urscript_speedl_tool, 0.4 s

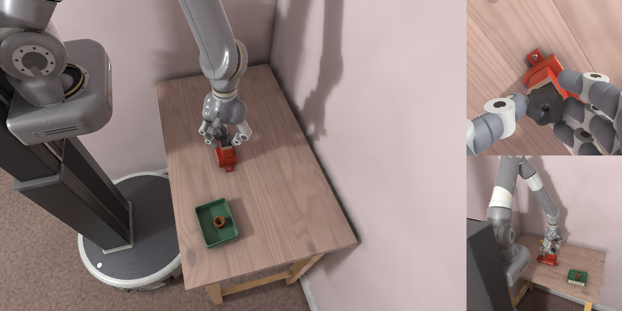R -22 659 503, 0 100 0, -92 0 39, 35, tips 0 -29 176, 30 22 177, 0 29 179, -30 22 178. Camera 798, 0 83 55, 100 0 0

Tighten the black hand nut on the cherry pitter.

speedl(in_tool([-0.001, 0.003, 0.002, 0.00, 0.00, -0.48]), a=5)
rq_move(191)
set_thumb([0.000, -0.014, 0.001])
set_index([0.000, 0.007, 0.002])
set_middle([0.000, 0.016, 0.001])
set_ring([0.000, 0.005, -0.001])
